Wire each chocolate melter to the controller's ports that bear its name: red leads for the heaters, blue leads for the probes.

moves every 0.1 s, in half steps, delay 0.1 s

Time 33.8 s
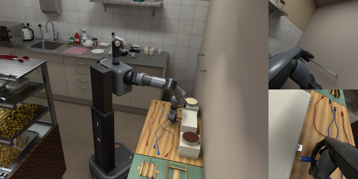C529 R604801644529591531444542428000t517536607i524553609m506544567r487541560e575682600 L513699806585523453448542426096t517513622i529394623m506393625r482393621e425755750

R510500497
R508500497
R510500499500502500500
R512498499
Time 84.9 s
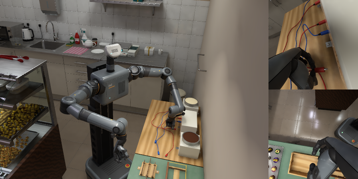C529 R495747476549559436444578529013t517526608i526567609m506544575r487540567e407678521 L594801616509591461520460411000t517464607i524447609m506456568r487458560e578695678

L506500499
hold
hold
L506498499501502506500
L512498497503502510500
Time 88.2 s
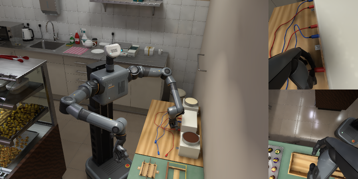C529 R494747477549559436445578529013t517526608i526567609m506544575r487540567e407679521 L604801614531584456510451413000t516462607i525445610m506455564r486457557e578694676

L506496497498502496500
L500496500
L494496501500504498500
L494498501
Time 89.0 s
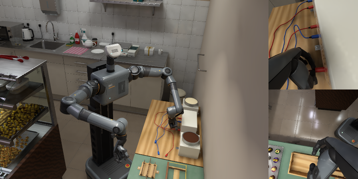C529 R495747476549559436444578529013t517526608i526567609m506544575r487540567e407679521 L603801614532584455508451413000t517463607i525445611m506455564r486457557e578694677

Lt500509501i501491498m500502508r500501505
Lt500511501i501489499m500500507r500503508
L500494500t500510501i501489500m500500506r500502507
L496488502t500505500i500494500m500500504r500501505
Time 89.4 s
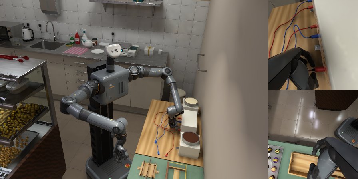C529 R495747476549559436444578529013t517526608i526567609m506544575r487540567e407679521 L603800613532584455508451413011t517473608i526435609m506456572r487460564e578693677

L488476503i500498500
L478464502500504500500m500500502
L471460489504518496500
L470464473507532493500
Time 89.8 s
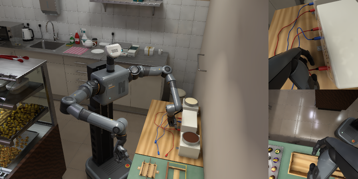C529 R495747476549559436444578529013t517526608i526567609m506544575r487540567e407679521 L600795614530584455505451413013t517474608i526433609m506456575r487460567e578691680

L471474461509542491500
L476484454511546489500e505492464
L480490450511550489500
L482494450511550489500
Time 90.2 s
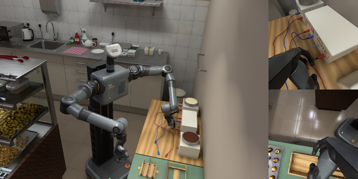C529 R495747476549559436444578529013t517526608i526567609m506544575r487540567e407679521 L594790605521585452473458413013t517474608i526433609m506456575r487460567e579688676

L482496452511548489500
L482498450511548489500
L482500448511550491500
L482502448509550491500
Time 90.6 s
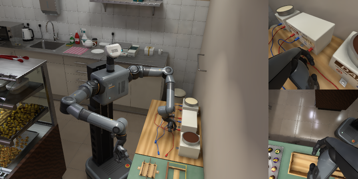C529 R495747476549559436444578529013t517526608i526567609m506544575r487540567e407679521 L589789592508588454435470430013t517474608i526433609m506456575r487460567e579688665

L482504448509550489500
L483506446509548489500
L483510444511548489500
L481514442511550489500e494504453
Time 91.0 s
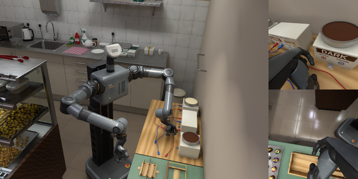C529 R495747476549559436444578529013t517526608i526567609m506544575r487540567e407679521 L586790582500591459414479454013t517474608i526433609m506456575r487460567e579689659

L479518440509550489500e492504451
L481520440509548489500
L479524440511550491500
L479526438509550491500
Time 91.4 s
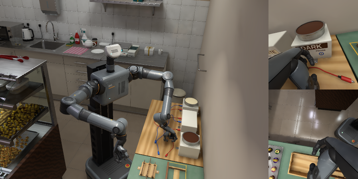C529 R495747476549559436444578529013t517526608i526567609m506544575r487540567e407679521 L581795569493594468401489489013t517474608i526433609m506456575r487460567e577690649

L481526446507542491500
L486522459507532493500
L489516469505524494500
L492510479502516496500
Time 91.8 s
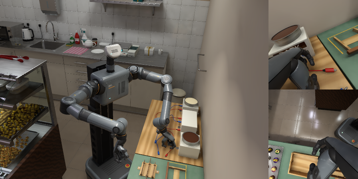C529 R495747476549559436444578529013t517526608i526567609m506544575r487540567e407679521 L577801557490597477402495520013t517474608i526433609m506456575r487460567e574694638

L497504492500508498500
L498502498500502500500
hold
hold
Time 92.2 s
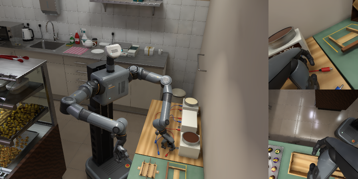C529 R495747476549559436444578529013t517526608i526567609m506544575r487540567e407679521 L576801556490597478403496524013t517474608i526433609m506456575r487460567e573695637

L505506494500500500500
L509514489500502500500t500497500i500503500
L507522485t500495500i499505500
L505528484498502500500
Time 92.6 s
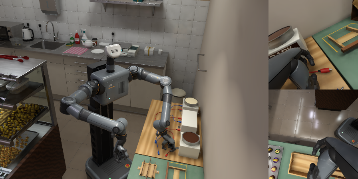C529 R495747476549559436444578529013t517526608i526567609m506544575r487540567e407679521 L578804554490597478403496524011t517473608i526434609m506456575r487460567e573696636

L503528490498502500500i499505500
L500524496i500504500
L500518498t500499500
L498512498t500498500
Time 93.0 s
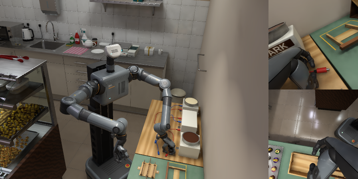C529 R495747476549559436444578529013t517526608i526567609m506544575r487540567e407679521 L578810552490597477403496525004t517469608i525441609m506456575r487460567e570702633

Lt500497500
L498504496t500500499i500502499m500500499
L499504494t501498499i500505498m500500497r500500498
L497504494t501496498i500506497r500500497
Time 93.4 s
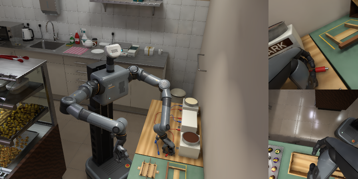C529 R494747477549559436444578529013t517526608i526567609m506544575r487540567e407679521 L578810551490597477403496525001t517467606i525443608m506456574r487460566e570702633

Lm500500497
Lt500497500i500503499m500500497r500500497
Lt500500501i500501501m500500497r500500497
L500500500t500499501m500500497
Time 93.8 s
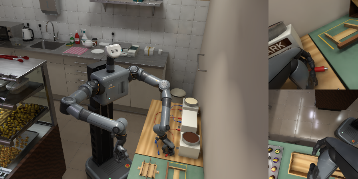C529 R494747476549559436444578529013t517526608i526567609m506544575r487540567e407679521 L577810551490597477403496525000t518464605i525446607m506456571r487460563e570702632

Lt500498500i500503499m500500497r500500497
Lt500496500i499504499m500500497
Lt501496499i500505498m500500497r500500497
Lm500500497r500499498
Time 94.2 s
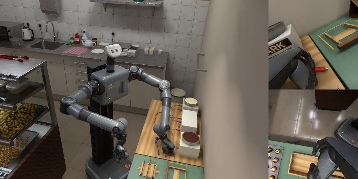C529 R495747476549559436444578529013t517526608i526567609m506544575r487540567e407679521 L577810551490597477403496525000t517464606i525447608m506456567r487460560e570702632

Lt501495499i500505498r500499498
L500500500m500499498
L500492502500498500500r500499499
L500482504500496502500
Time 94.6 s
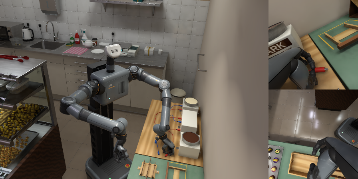C529 R495747476549559436444578529013t517526608i526567609m506544575r487540567e407679521 L577810551490597477403496525000t517464607i524447608m506455564r487459557e570702632

L499470506500488504500t501497499i500504498r500499499
L499464512499476506500t500498499i500503499m500500501r500499500
L494466520499466508500m500501502r500500501
L496472524497458510500m500501503r500500502
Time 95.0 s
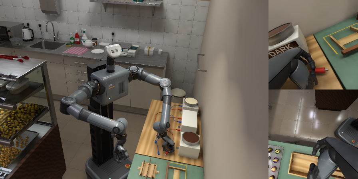C529 R495747476549559436444578529013t517526608i526567609m506544575r487540567e407679521 L577804553490596475401493512000t517464607i524447609m506455564r486458557e571699634

L496478526497454512500t501497499
L496484528497452514500
L494486528497450514500
L494488528497450514500
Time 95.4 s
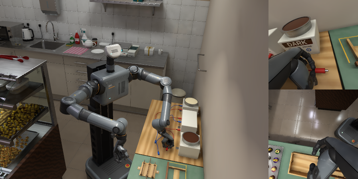C529 R495747476549559436444578529013t517526608i526567609m506544575r487540567e407679521 L576799559491595469404483477000t517464607i524447609m506456567r487458559e573697637

L496490526497450514500
L496492526497450512500r500501501
L496492528499450512500
L494494528497452514500m500500501
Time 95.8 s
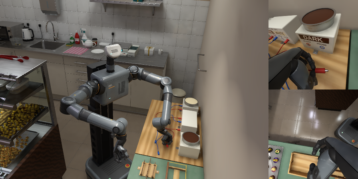C529 R495747476549559436444578529013t517526608i526567609m506544575r487540567e407679521 L575796565496593464425473440000t517464607i524447609m506456567r487459559e574699640

L494496528497452514500
L495498530497450514500
L495498530497450514500
L493500530497450514500
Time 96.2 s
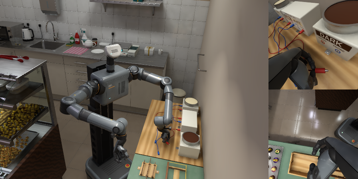C529 R495747476549559436444578529013t517526608i526567609m506544575r487540567e407679521 L574796571500592461452465419000t517464607i524447609m506456567r487459560e575700642

L496500528497450514500
L495504530497450514500
L494504528497452512500
L493504530497452512500e504504522
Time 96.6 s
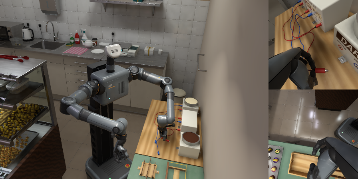C529 R495747476549559436444578529013t517526608i526567609m506544575r487540567e407679521 L573796577507591460489460409000t517464607i524447609m506456568r487459560e576703648

L496504526497458512500
L498504522499466510500
L497504514499476506500
L497502510498486504500
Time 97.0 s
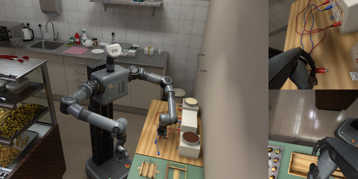C529 R495747476549559436444578529013t517526608i526567609m506544575r487540567e407679521 L572797582512591461521459411000t517464607i524447609m506456568r487459560e576704653

L500500504498494504500
L500500500500498502500
L500500500
hold
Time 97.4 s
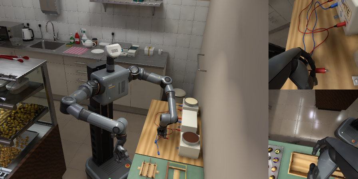C529 R495747476549559436444578529013t517526608i526567609m506544575r487540567e407679521 L572797583512591461525459412000t517464607i524447609m506456568r487459560e577705654

L502500500
L514504497
L529510494500498500500
L541512492
L547514490500498498500
